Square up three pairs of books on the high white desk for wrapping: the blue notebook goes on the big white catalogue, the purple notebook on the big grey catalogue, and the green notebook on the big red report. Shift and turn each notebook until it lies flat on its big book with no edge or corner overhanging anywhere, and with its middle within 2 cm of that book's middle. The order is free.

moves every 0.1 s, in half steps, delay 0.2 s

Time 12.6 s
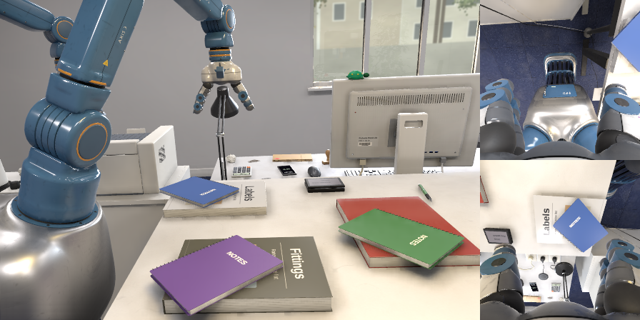C516 R487529499500600500400500504115t500428616i515570617m485570617e453453433 L381529508500600500600500496114t500572616i515429617m485429617e332449453

hold
R491510500500504500500
R477526503500512500500
R458548506500522500500
R439570509500530500500
R427582511500534500500
R424584510501536502500
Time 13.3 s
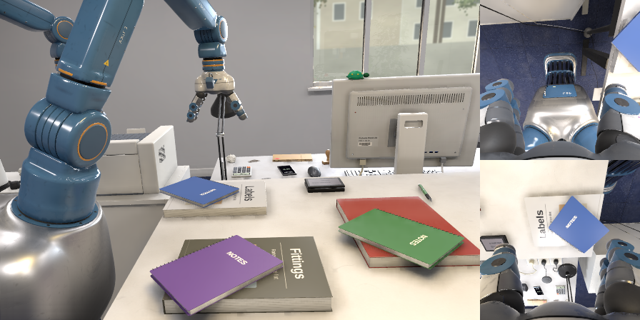C516 R481537500500600500401500517115t500428616i515570617m485570617e453453434 L381529508500600500600500496114t500572616i515429617m485429617e332450454

R426584509501536502500
R426584509501536502500
R427584511502538499500
R426584509502538499500
R424582510501538502500
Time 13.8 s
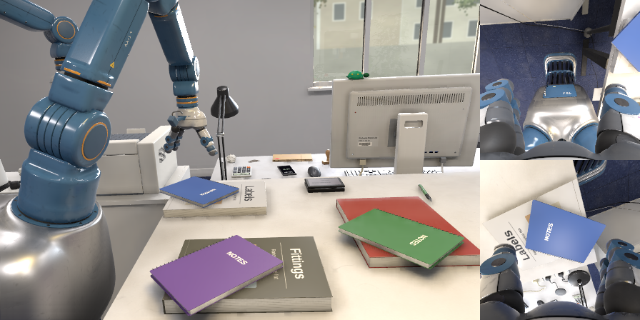C516 R460561503499600500413499549115t500428616i515570617m485570617e453455444 L381529508500600500600500496114t500572616i515429617m485429617e332450454

R422578511501538502500
R437566508501532502500
R459548503503520501500
R482528500502510499500
R496510500 L501498497
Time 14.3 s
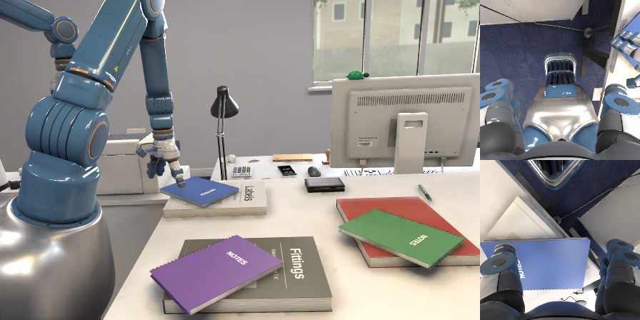C516 R441582507499600501434499575115t500428616i515570617m485570617e447462463 L381529508500600500600500496114t500572616i515429617m485429617e332450454

R500502500
hold
hold
R499502498
R499506498
R499510498
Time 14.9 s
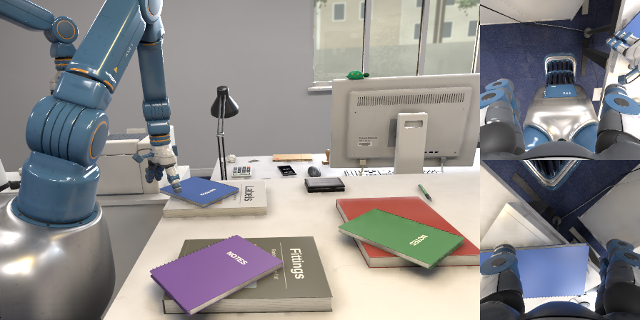C516 R439584507500600501436499576115t500428616i515570617m485570617e444464466 L381529508500600500600500496114t500572616i515429617m485429617e332449453

R498510501501500502500
R497510499
R499510498
R499510498
R499510498
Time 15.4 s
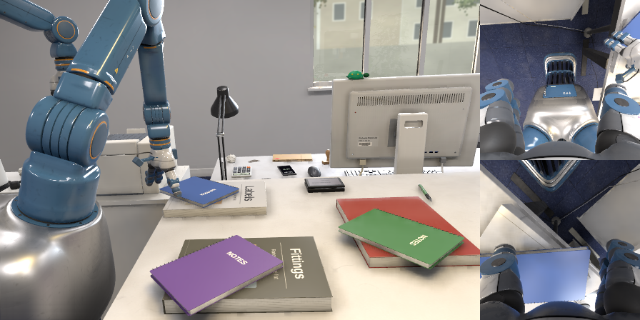C516 R439587506499600502435498576115t500428616i515570617m485570617e444465468 L381529508500600500600500496114t500572616i515429617m485429617e332449453

R500510500
R500510500
R500510500
R500510500
R499512498
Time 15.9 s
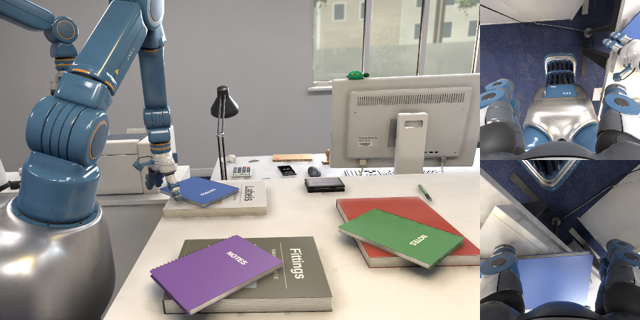C516 R439590506499600502435498576115t500428616i515570617m485570617e444467470 L381529508500600500600500496114t500572616i515429617m485429617e332449453

R499512498
R500510500
R500498500
hold
R501500497
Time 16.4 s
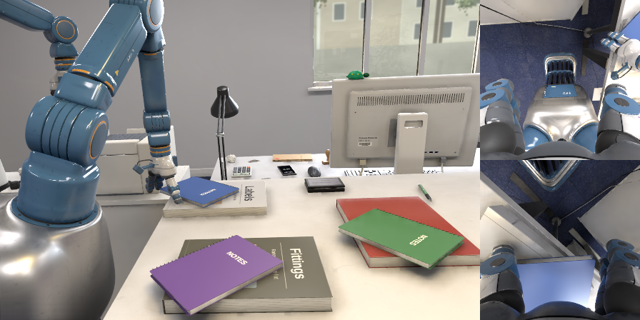C516 R439592507499600501435499576115t500427615i515570617m485570617e443468473 L381529508500600500600500496114t500572616i515429617m485429617e332449453

hold
hold
hold
R512498501t500501501
R522496500501498502500
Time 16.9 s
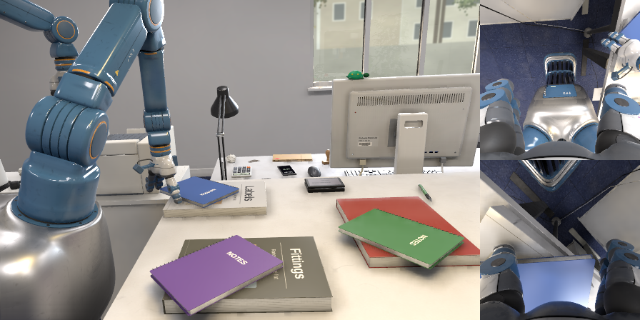C516 R439592506499600501435498576115t500428615i515570617m485570617e444468472 L381529508500600500600500496114t500572616i515429617m485429617e332450454

R525496487501490502500
R523498475500480500500
R527500465500472500500
R532500458500466500500
R537500458500464500500t500499499
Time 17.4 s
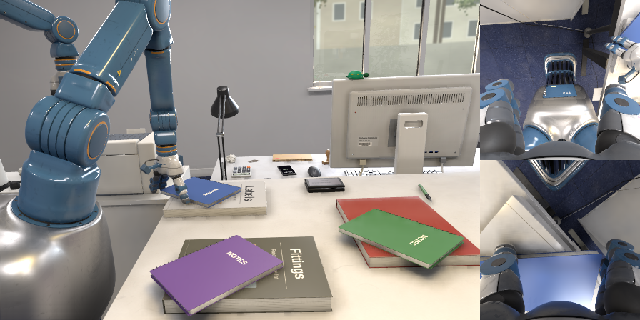C516 R444592503498600501428498569115t500429616i515570617m485571617e448468469 L381529508500600500600500496114t500572616i515429617m485429617e332450453

R540500461500464500500
R542500464500464500500
R543500466500464500500
R548500470500464500500t500499500m500499501
R548500475500464500500
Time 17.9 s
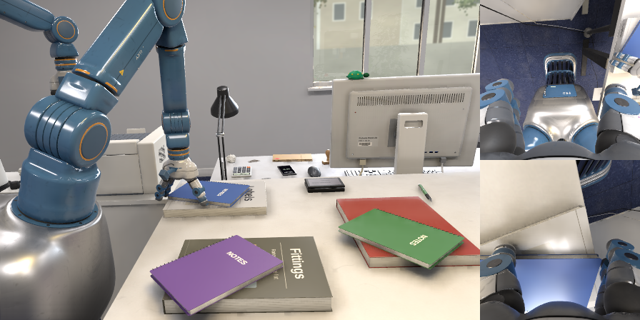C516 R455592492498600501408497540115t500428615i515570617m485571617e457466461 L381529508500600500600500496114t500572616i515429617m485429617e332449454

R542500480500470500500m501497501
R533498485499478498500
R519498492499488498500
hold
R500500500
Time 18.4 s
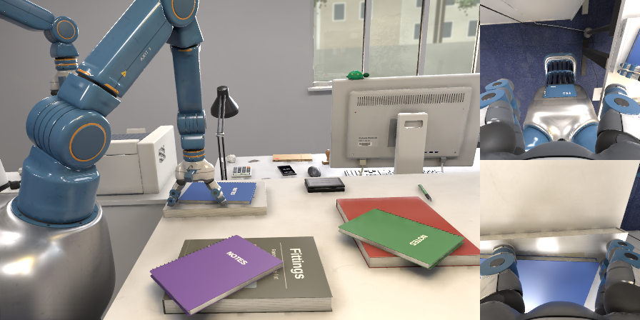C516 R466592486498600500401498514115t500427615i515570617m485570618e465467454 L381529508500600500600500496114t500572616i515429617m485429617e332449454

Rt500501500
R499496498
R495478494
R490458485500502500500
R489442463495522503500m500501500
R492438441489544506500
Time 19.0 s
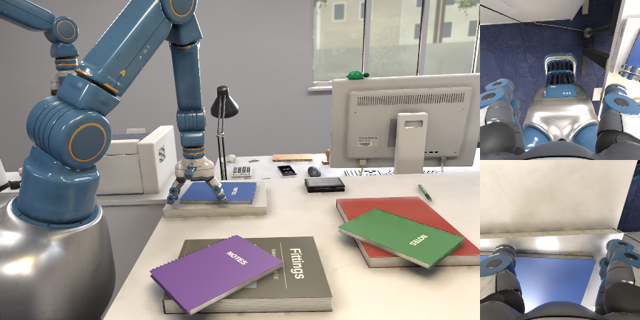C516 R465588485498600500401498514115t500429615i515570617m485570618e464466452 L381529508500600500600500496114t500572616i515429617m485429617e332450453

R495450430488554507500
R496466428488556507500
R495482430487556509500
R495494430488556511500
R494500429489556510500
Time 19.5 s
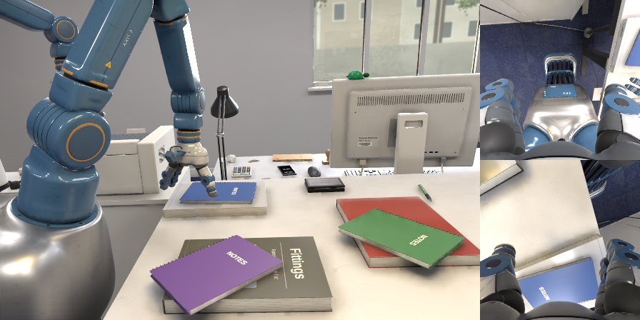C516 R463575469491599493416496554115t500429615i515570617m485571617e458456435 L381529508500600500600500496114t500572616i515429617m485429617e332450454

R497500429490556512500
R500500432491554514500
R503500433494554514500
R508500433496556514500
R509500432496556514500
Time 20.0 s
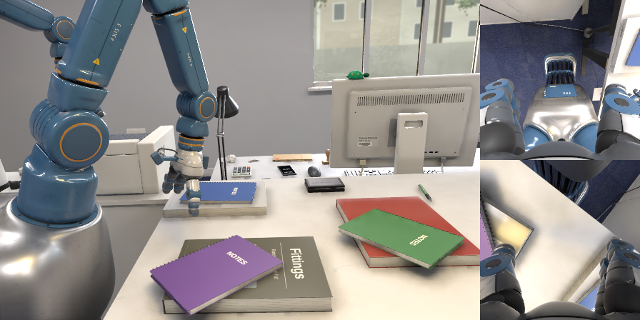C516 R462575449475597493457495590115t500429615i515570617m485571617e456453426 L381529508500600500600500496114t500572616i515429617m485429617e332450453

R508500428498554514500
R504502426499554516500
R499504424501554515500
R493510422503554514500
R483522425503556514500
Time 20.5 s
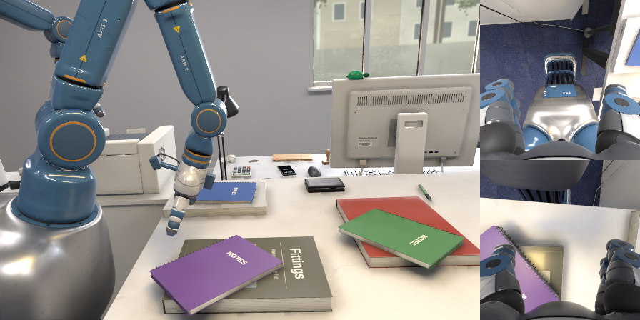C516 R463576430462592509510494599115t500429615i515570617m485571617e456453420 L381529508500600500600500496114t500572616i515429617m485429617e332449454

R479532430505554513500
R481532447505540509500
R487524466503526505500
R493512486
R498504496500502500500
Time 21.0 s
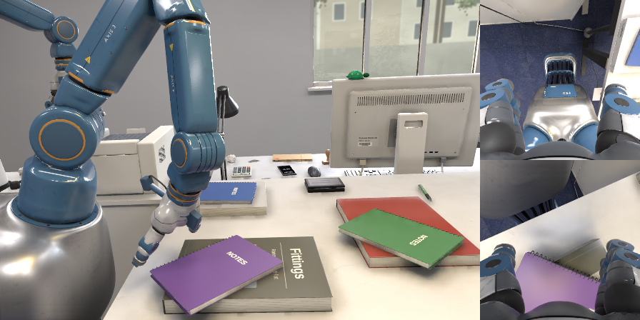C516 R459582412462587532554493584115t500429615i515570617m485571617e469461418 L381529508500600500600500496114t500572616i515429617m485429617e332450454

hold
hold
R500514500
R500526500
R500526500
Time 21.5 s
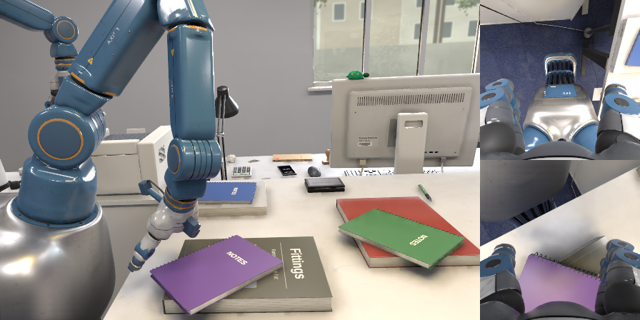C516 R459584411462586533557493582115t500429615i515570617m485571617e472463417 L381529508500600500600500496114t500572616i515429617m485429617e332449453

R504522498
R512512498
R521504500500502500500
R523500510500510500500
R523500522500518500500
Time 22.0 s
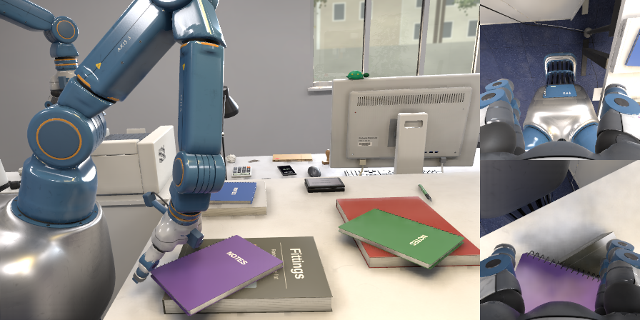C516 R460589411462586533557493582115t500429615i515570617m485571617e478469417 L381529508500600500600500496114t500572616i515429617m485429617e332450453

R527498531500526500500
R535498536500532500500
R540500538500534500500
R544500536502536499500t500501501
R544500533502536499500
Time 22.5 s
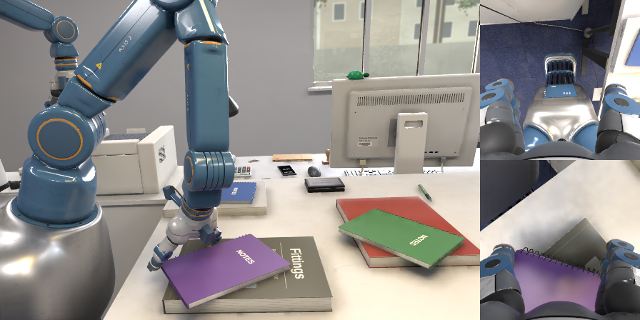C516 R469589418470586540574494567115t500428615i515570617m485571617e478469418 L381529508500600500600500496114t500572616i515429617m485429617e332449453

R545500530500534500500m499500500
R547500525500534500500t500502501
R550500521501534497500
R542500516501530497500
R532498510500522500500t500502500
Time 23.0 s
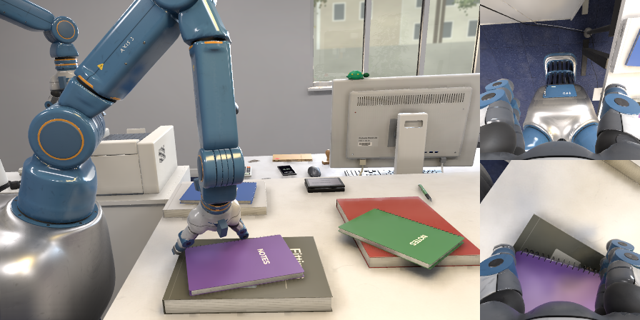C516 R481589426485586548592494539115t500428615i515570617m485571617e478469420 L381529508500600500600500496114t500572616i515429617m485429617e332449453

R519500506500512500500
R505500502t500503501
Rt500503501
Rt500505502
R498496501t500506503
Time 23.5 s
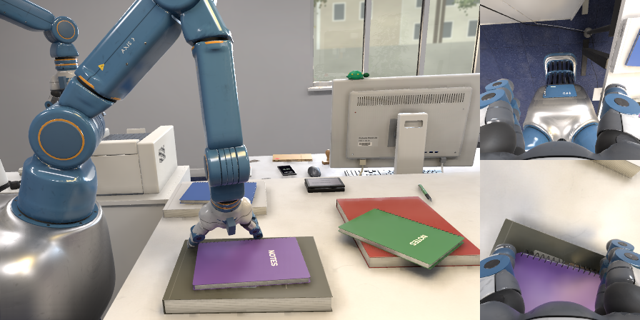C516 R487589428492586550596494526115t500430615i515570617m485571617e478469420 L381529508500600500600500496114t500572616i515429617m485429617e332449453

R494478505t500506503
R497458508499502498500t500506503
R532444497495514498500t500499500
R572442483488528499500t500494498
R599460473482536500500t500492497
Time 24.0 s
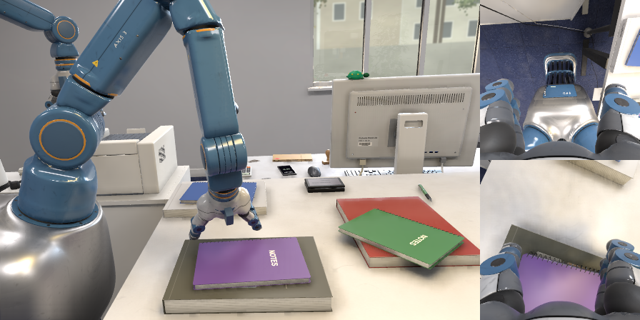C516 R487583429494587549597493524112t500436619i515570617m485571617e473464420 L381529508500600500600500496114t500572616i515429617m485429617e332449453

R611480471480538501500
R614494472480540501500
R615498469480540501500
R615500469481540503500
R615500469482542505500
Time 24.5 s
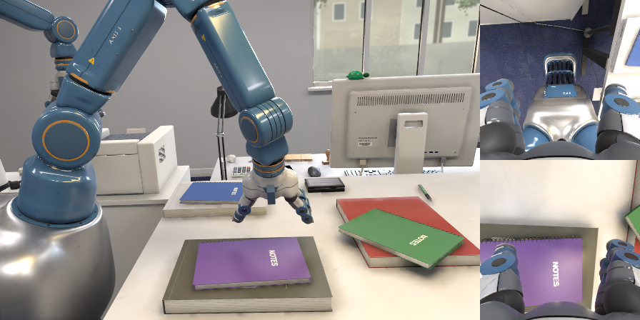C516 R516575421507594533599496490115t500429616i515570617m485571617e469461421 L381529508500600500600500496114t500572616i515429617m485429617e332449453

R615500469481542508500
R613502470481540508500
R614502472482540509500
R613504470485540510500
R601520472487536509500
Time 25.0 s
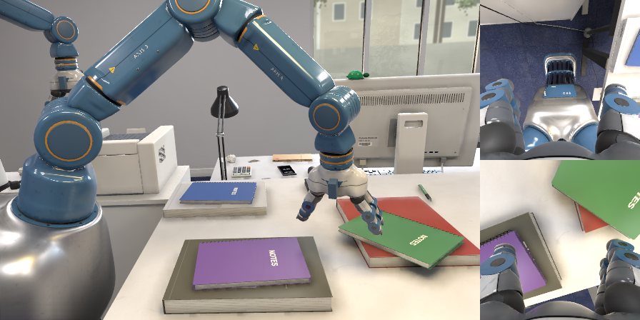C516 R548575413509599513589498454115t500428616i515570617m485571617e482475430 L381529508500600500600500496114t500572616i515429617m485429617e332449453

R586538475489530508500
R568542480492524506500
R549540486496518505500
R528528492496510502500
R510512497
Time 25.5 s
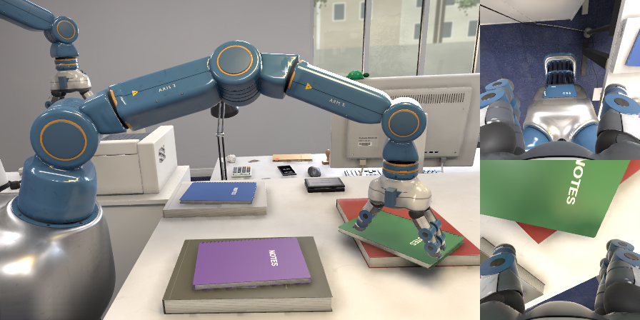C516 R572583406501600500572499431115t500428616i515570617m485571617e498506428 L381529508500600500600500496114t500572616i515429617m485429617e332449453

hold
hold
hold
R502514499
R503528501
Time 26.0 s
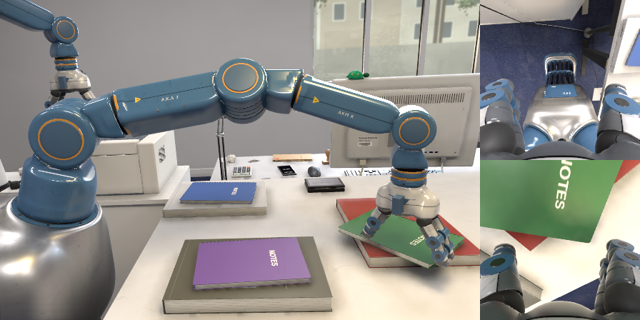C516 R574585405501600499570499429115t500428616i515570617m485571617e500514425 L381529508500600500600500496114t500572616i515429617m485429617e332449453

R501530502
R501522502
R500512509
R500504521500502500500
R494500528500510500500
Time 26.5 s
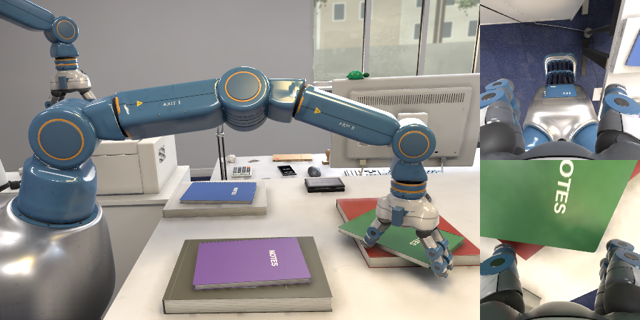C516 R574591406501600499570499429115t500428616i515570617m485571617e501517424 L381529508500600500600500496114t500572616i515429617m485429617e332449453

R486498530500520500500
R481498537500528500500
R480498544500534500500
R482500548500536500500
R483500550500538500500
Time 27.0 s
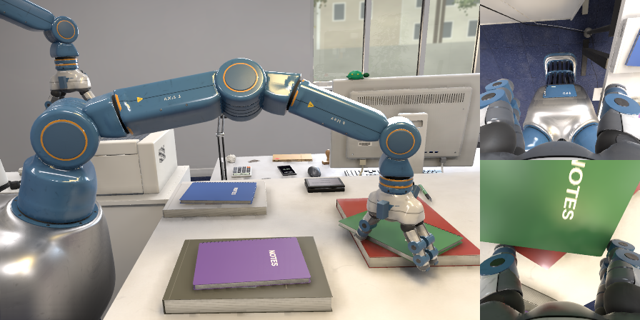C516 R571591415501600499557499418115t500428616i515571617m485571617e500514431 L381529508500600500600500496114t500572616i515429617m485429617e332449453

R488498549500538500500
R490498550500536500500
R495500550500536500500
R499500550500536500500
R503500544501532502500i500499501
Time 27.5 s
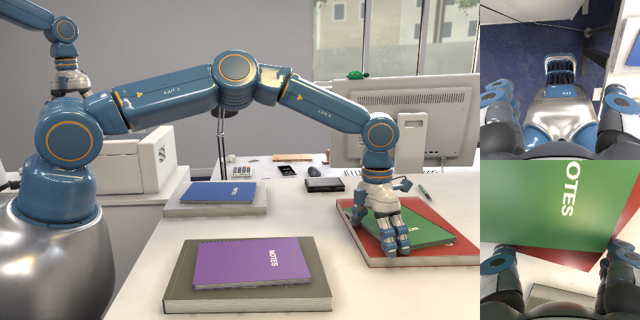C516 R568591428501600499524499403115t500428616i515571617m485571617e497509442 L381529508500600500600500496114t500572616i515429617m485429617e332449453

R502500533501524502500
R502500517500512500500
R500500504i499498501
hold
Rt500499500
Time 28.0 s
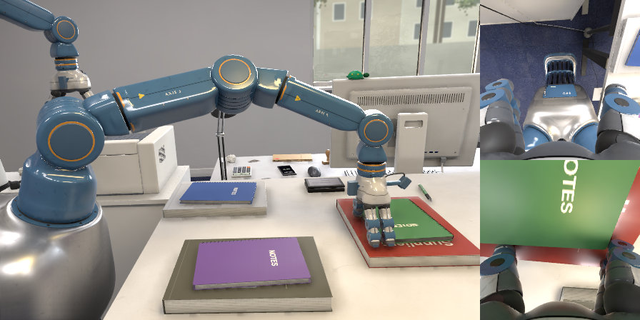C516 R568591437500600499503499400115t500428616i515572617m485571617e496512446 L381529508500600500600500496114t500572616i515429617m485429617e332449453

R498496501i500498500
R493480495
R490458489i500498500
R490436489i500500499e486458507
R491422491i500501500
R493418495i500502500
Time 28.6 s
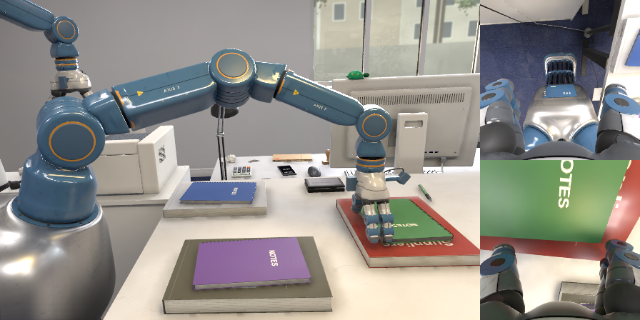C516 R567587436500600499503499400115t500428615i515569618m485571617e494507447 L381529508500600500600500496114t500572616i515429617m485429617e332449453

R495418494
R495432494
R495448496
R498472496
R500490500
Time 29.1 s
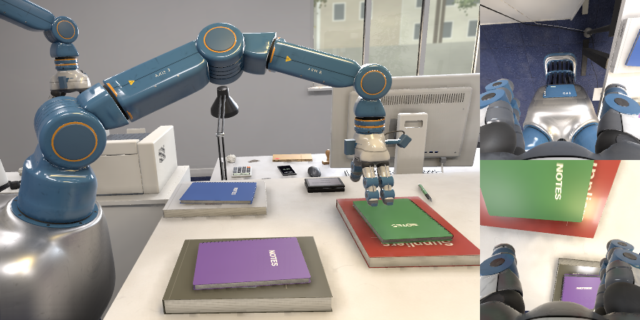C516 R565566434500600499503499400115t500428615i515571617m485571617e490495446 L381529508500600500600500496114t500572616i515429617m485429617e332449453

hold
hold
hold
hold
hold
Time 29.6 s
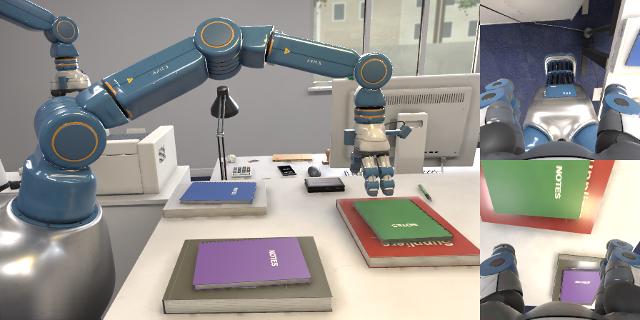C516 R565562434500600499503499400115t500428615i515571618m485571617e490493446 L381529508500600500600500496114t500572616i515429617m485429617e332450453

hold
hold
hold
hold
